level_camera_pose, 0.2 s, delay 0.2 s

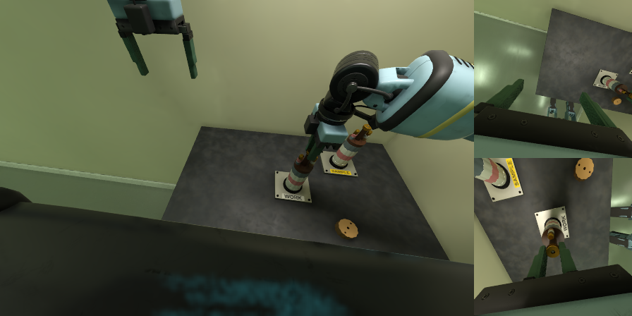R 212 343 292, 0 100 0, -13 0 -99, 24. L -159 160 383, 0 100 0, 99 0 -13, 110. Base. Camera 555, 0 79 62, 100 0 0
R553586323500600500487500401024 L460540346500600500599500487110 B500500500

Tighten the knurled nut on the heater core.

R553586323500600500477500403000
